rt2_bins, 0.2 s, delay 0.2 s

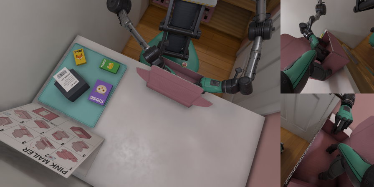R 495 -4 819, 0 -3 -100, 30 95 -2, 80, tips 15 -1 125, 24 94 126, 6 94 126, -10 40 66, -21 39 60. L 517 154 841, 25 -30 -92, 20 95 -26, 4, tips 15 -32 125, 24 -51 125, 6 -52 124, -10 -43 56, -22 -42 50. Base. Camera 852 -42 1696, -27 -8 -96, -27 96 -1

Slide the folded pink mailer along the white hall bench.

0 129 129 148 128 128 128 74 128 135 128 128 121 128 128 117 128 128 128 128 128 128 128 128 128 128 128 128 128 255 128 128 128 128 128 128 128 128 128 128 128 128 128 128 128 128 128 128
